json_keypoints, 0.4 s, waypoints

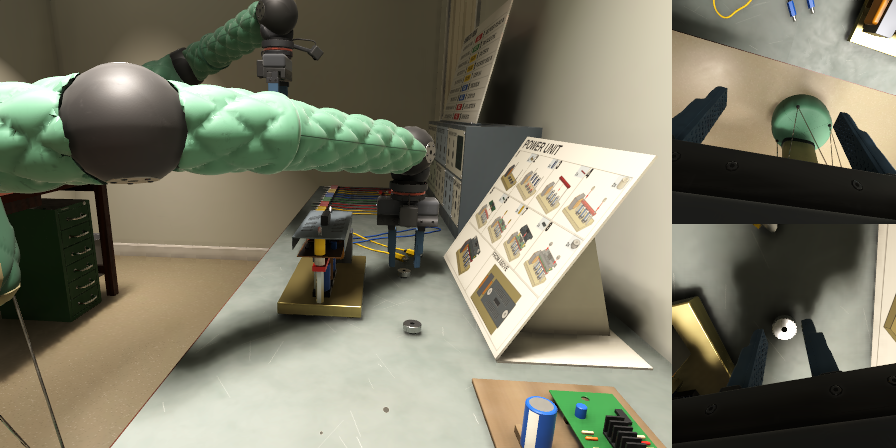R 943 108 834, 0 0 -100, 100 -5 0, 36. L 672 314 1105, 0 0 -100, 0 -100 0, 110. Camera 841 -711 1107, -4 97 -24, 100 4 1
{"right": {"points": [943.0, 108.5, 954.4, 914.7, 109.8, 834.4, 970.7, 107.0, 834.3]}, "left": {"points": [672.4, 314.4, 1224.6, 672.1, 249.4, 1104.6, 672.1, 379.4, 1104.6]}}

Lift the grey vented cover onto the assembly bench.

{"right": {"points": [931.8, 99.9, 1074.4, 907.5, 100.9, 954.5, 955.5, 98.6, 954.4]}, "left": {"points": [672.0, 314.3, 1224.8, 671.8, 249.4, 1104.7, 671.8, 379.4, 1104.8]}}
